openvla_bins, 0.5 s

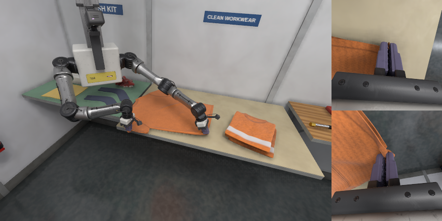R -247 119 1069, -6 82 57, -39 50 -77, 4. L 270 143 1078, 37 85 37, -38 50 -77, 3. Base. Camera 1555, 5 -82 -57

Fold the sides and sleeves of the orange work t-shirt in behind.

119 132 120 128 133 131 16 128 128 128 128 128 128 0 128 128 128
